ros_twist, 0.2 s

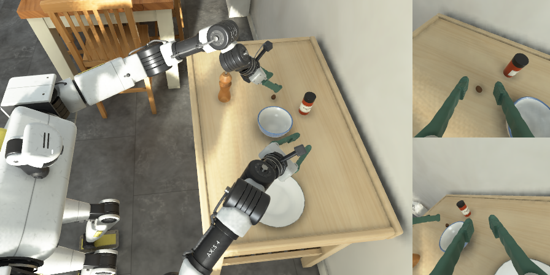R 920 58 1024, 71 58 -40, 55 -81 -21, 34. L 919 377 958, 67 19 -71, 27 -96 0, 55. Camera 593 -379 1796, 5 54 -84, 99 -10 -1

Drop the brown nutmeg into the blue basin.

right_twist: {linear: {x: 0.000, y: 0.000, z: 0.000}, angular: {x: 0.00, y: 0.00, z: 0.00}}
right_gripper: {position: 0.034}
left_twist: {linear: {x: 0.032, y: 0.005, z: -0.150}, angular: {x: 0.00, y: 0.00, z: 0.00}}
left_gripper: {position: 0.055}
